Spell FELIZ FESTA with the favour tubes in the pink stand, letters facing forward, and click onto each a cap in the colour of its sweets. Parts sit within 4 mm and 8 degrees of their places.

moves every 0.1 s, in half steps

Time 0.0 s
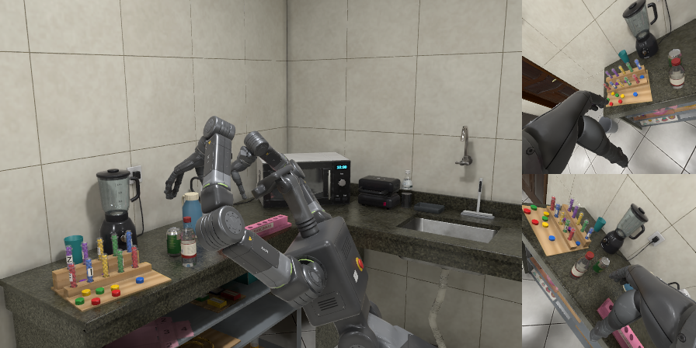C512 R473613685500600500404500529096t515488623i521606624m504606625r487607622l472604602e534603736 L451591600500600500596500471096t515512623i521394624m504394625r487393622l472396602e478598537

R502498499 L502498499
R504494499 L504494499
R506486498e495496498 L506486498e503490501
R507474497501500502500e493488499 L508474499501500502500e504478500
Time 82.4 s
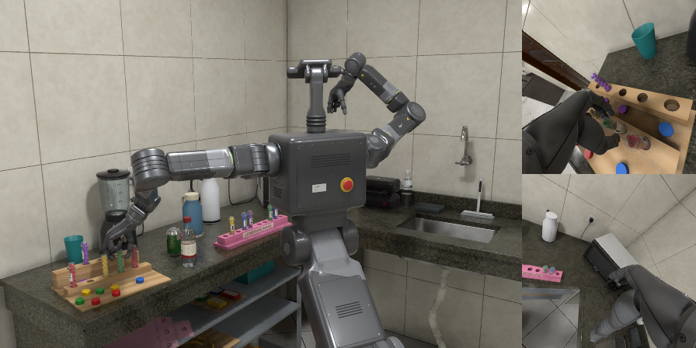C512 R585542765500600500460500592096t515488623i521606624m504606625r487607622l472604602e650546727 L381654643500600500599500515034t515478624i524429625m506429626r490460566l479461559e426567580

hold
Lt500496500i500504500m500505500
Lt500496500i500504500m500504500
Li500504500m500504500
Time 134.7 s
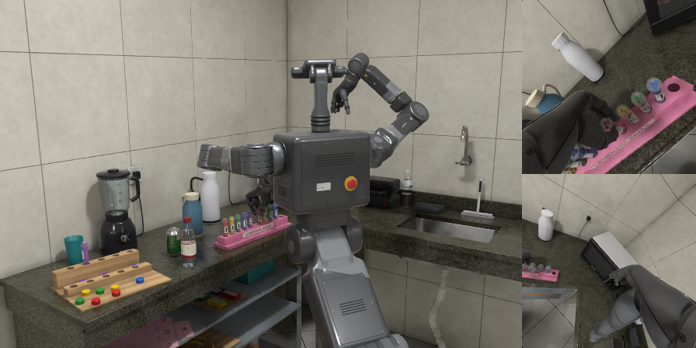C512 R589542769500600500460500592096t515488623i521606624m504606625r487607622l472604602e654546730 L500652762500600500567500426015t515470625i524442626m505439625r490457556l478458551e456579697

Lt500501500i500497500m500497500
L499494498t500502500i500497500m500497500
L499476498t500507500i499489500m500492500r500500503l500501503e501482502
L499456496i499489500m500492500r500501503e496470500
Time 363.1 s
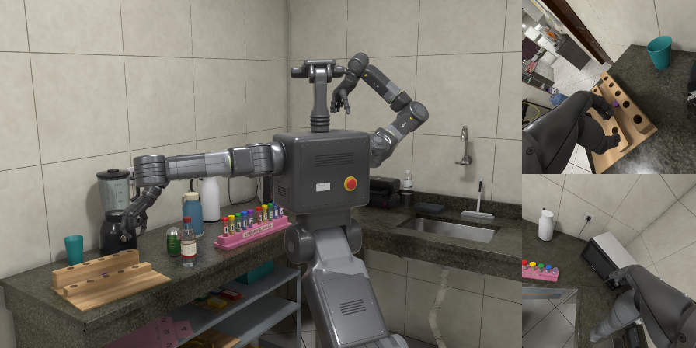C512 R589542769500600500460500592096t515488623i521606624m504606625r487607622l472604602e654546730 L389641666501600500580499560034t515478624i524429625m506429625r490460566l479461559e420574605

L405538413498464501500
L411548417499466503500
L425562431499472503500
L442570448501478502500
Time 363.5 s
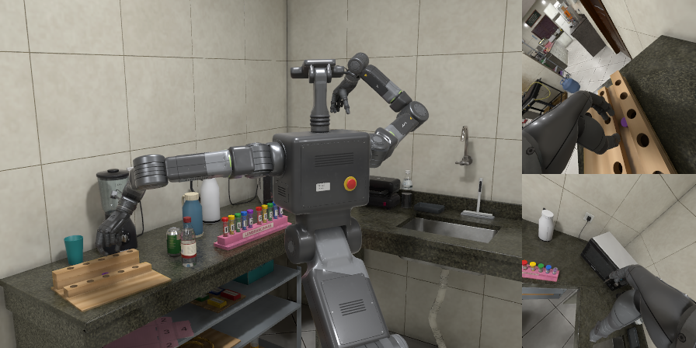C512 R589542768500600500460500592096t515488623i521606624m504606625r487607622l472604602e654546730 L370653648500600500562500578034t515478624i524429625m506429625r490460566l479461559e421574603

L467566470500486500500
L487550488
L499526498
hold
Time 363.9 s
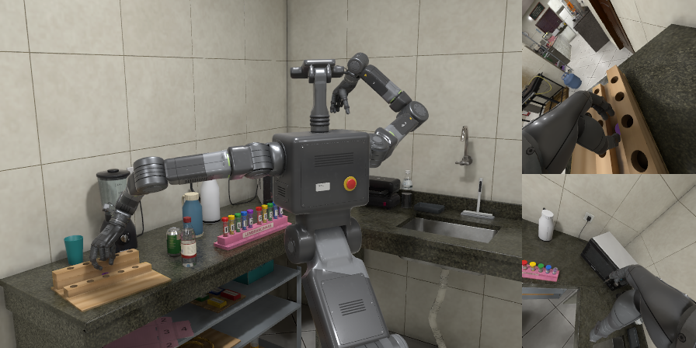C512 R589542769500600500460500592096t515488623i521606624m504606625r487607622l472604602e654546730 L367662645501600500559500581034t515478624i524429625m506429625r490460566l479461559e420577607

L503498501
hold
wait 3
L504498505
hold
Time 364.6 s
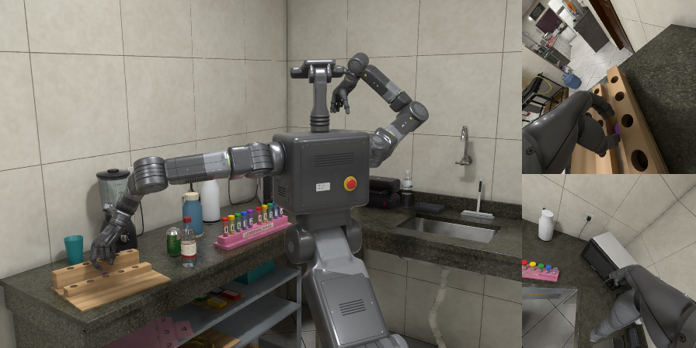C512 R589542769500600500460500592096t515488623i521606624m504606625r487607622l472604602e654546730 L367662645500600500559500581034t515478624i524429625m506429625r490460566l479461559e420577607

hold
L501498502
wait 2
L502508499
L502520499499498503500
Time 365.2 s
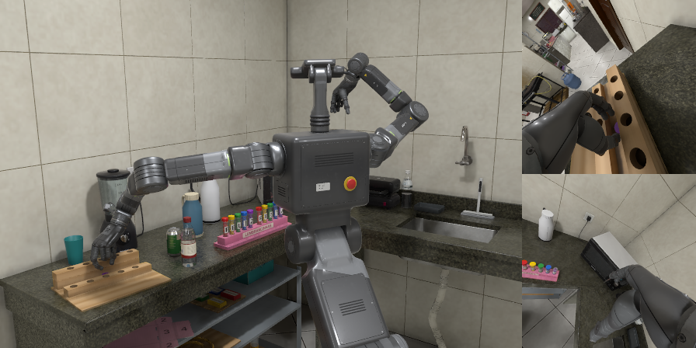C512 R589542769500600500460500592096t515488623i521606624m504606625r487607622l472604602e654546730 L367663645500600500559500581034t515478624i524429625m506429625r490460566l479461559e420577608

L502528499
L503530501500500500500
L502528499
L502524499
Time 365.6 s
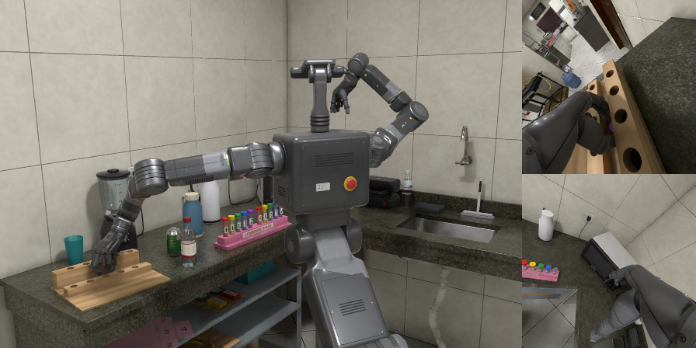C512 R589542769500600500460500592096t515488623i521606624m504606625r487607622l472604602e654546730 L367669645500600500558500581034t515478624i524429625m506429625r490460566l479461559e420579610

hold
L501504502
hold
hold
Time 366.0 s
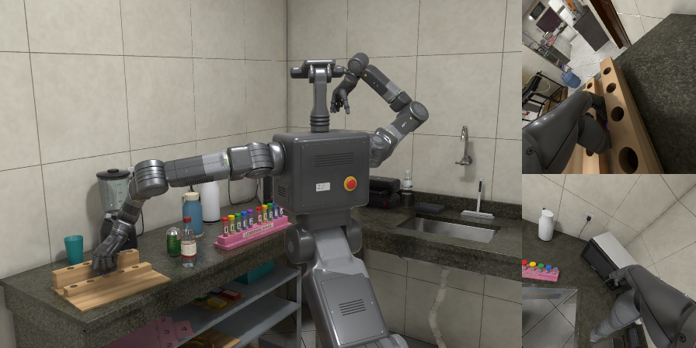C512 R589542769500600500460500592096t515488623i521606624m504606625r487607622l472604602e654546730 L367671645500600500558500581034t515478624i524429625m506429625r490460566l479461559e420580611

hold
Lt500495500i500505500m500504500
hold
Lt500495500i500505500m500504500
Lt500496500i500505500m500504500
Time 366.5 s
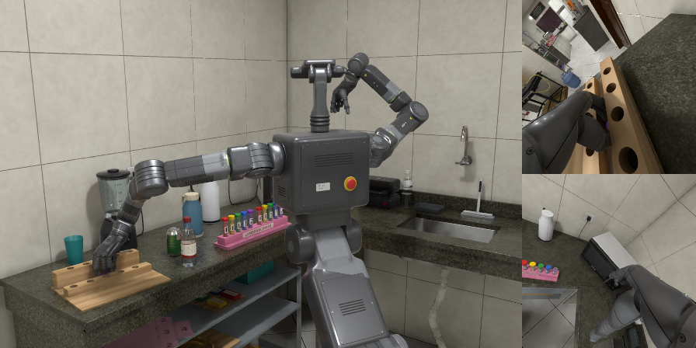C512 R589542769500600500460500592096t515488623i521606624m504606625r487607622l472604602e654546730 L367671645500600500558500581025t515473624i524434625m506433625r490460566l479461559e420580611

Lt500496500m500504500
Lt500501500i499500500m500504501
Lt501490497i499505498m500503499r500500499l500500499
Lt502479494i498510497m500506497r500500497l500500497
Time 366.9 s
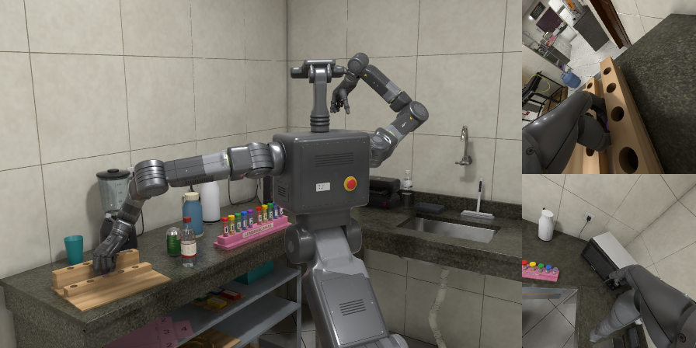C512 R589542769500600500460500592096t515488623i521606624m504606625r487607622l472604602e654546730 L367671645500600500558500581020t515471624i524436625m506437625r490460565l479461559e420580611

L502488499t502481495i499509498
L502472499t501485496r500500497l501499497
L500452500t501487496i498510497r500500497l501499498
L501440502t501489496m500505498l501499498
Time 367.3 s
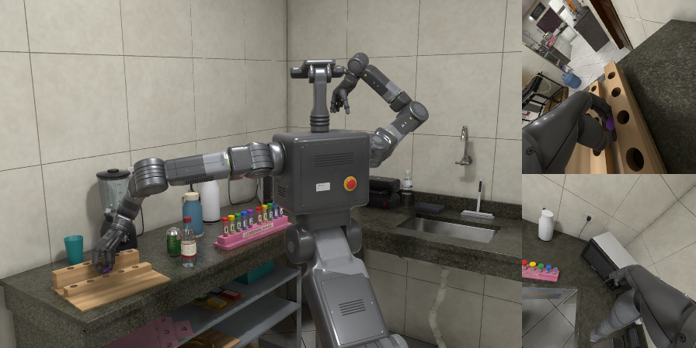C512 R589542769500600500460500592096t515488623i521606624m504606625r487607622l472604602e654546730 L367665645500600500558500581019t515470624i524435626m506437624r490460561l479460555e420578609

L503430503t502489497i498509497m500504498r500500497l500500498
L509424507500502500500t502489497i499508498m500503499l500500498
L524420523500508500500t502488497r500499497l500500498
L548418543500518500500t502486496i499508498m500504499l500499498
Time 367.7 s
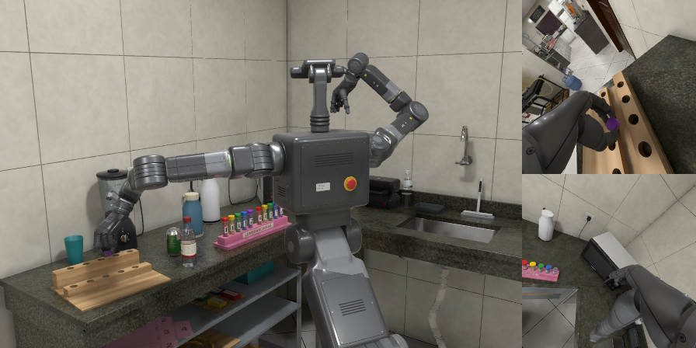C512 R589542768500600500460500592096t515488623i521606624m504606625r487607622l472604602e654546730 L370650648500600500561500579019t515471624i524435626m506437624r490459558l479460553e421574604

L569424565500526500500t502485496i498509497m500505498r500499498
L583438579500530500500t502484495i498510497r500499498l500499499
L593452588500532500500t502483495i498511497m500506498l500499499
L597464592499534498500r500499499
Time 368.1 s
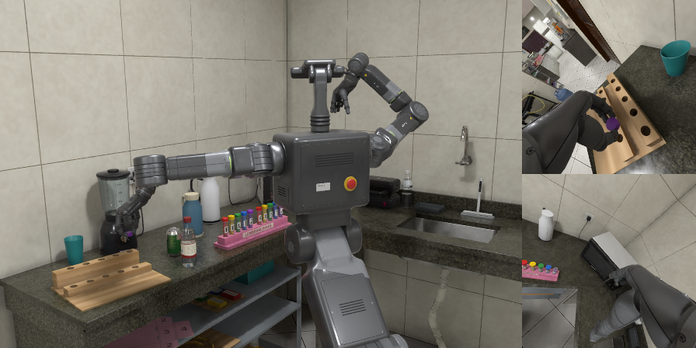C512 R589542768500600500460500592096t515488623i521606624m504606625r487607622l472604602e654546730 L387638664499600500576500564019t515470624i524435626m506437624r490458556l478458551e421573603

L597472592499536498500t502484495r500498499e486506546
L597478592499536498500m500505498e486506557
L599480592500536500500e487510565
L599486590500536500500t502490498i499508498m500502499e489512575
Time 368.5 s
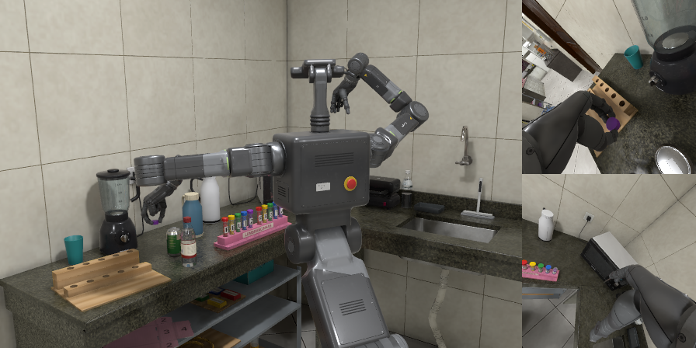C512 R589542769500600500460500592096t515488623i521606624m504606625r487607622l472604602e654546730 L407634682499600500590501543019t515470624i524435626m506437624r490457555l478458551e418575614

L599490590500536500500
L599490592499536498500t502491498
L599492592499536498500i499507498
L597494592499536498500
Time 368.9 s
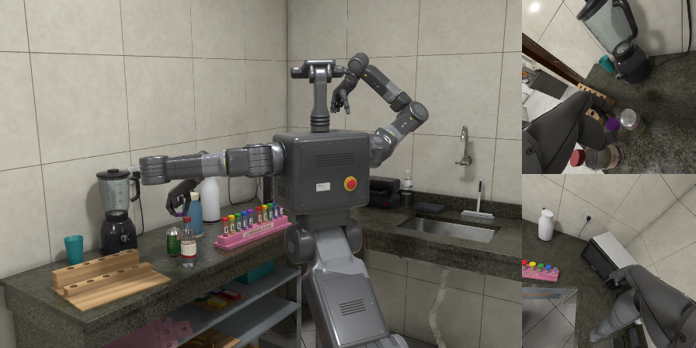C512 R589542769500600500460500592096t515488623i521606624m504606625r487607622l472604602e654546730 L427632700500600499598501519020t515471624i524435626m506437624r490457555l478458551e418578633

L599496592502536499500e514496604
L599496592502538499500e520466608
L599496590500536500500e530454613
L599498590500536500500t501489497e536468606
